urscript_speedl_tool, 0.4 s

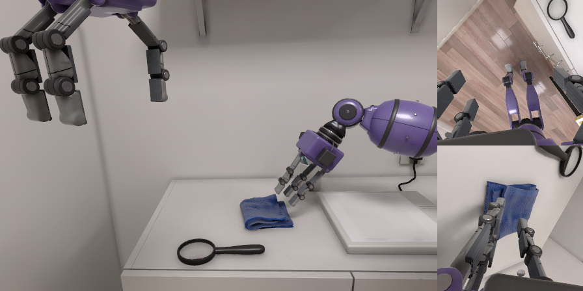R 167 338 692, -60 80 -2, -80 -60 -4, 28. L -117 48 318, 0 100 0, 51 0 86, 128. Camera 423, -1 28 96, 100 5 0

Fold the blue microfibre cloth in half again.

speedl(in_tool([-0.001, 0.041, -0.071, 0.51, 0.00, 0.01]), a=5) # right
rq_move(199) # right
speedl(in_tool([0.000, 0.000, 0.000, 0.00, 0.00, 0.00]), a=5) # left
rq_move(0) # left
